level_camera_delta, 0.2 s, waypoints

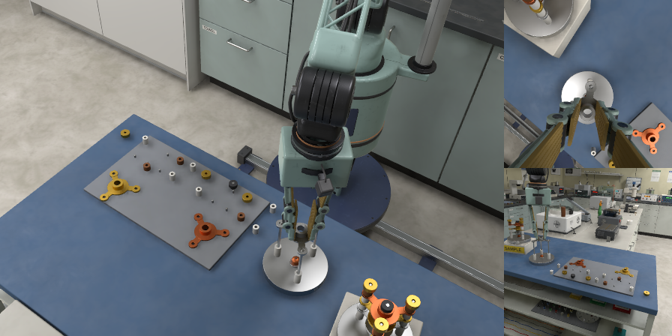R 137 921 710, 0 100 0, -100 0 -3, 27. Base. Camera 1939, 3 73 69, 100 -4 0

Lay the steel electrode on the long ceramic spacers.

R500511500500500500473 B500500500
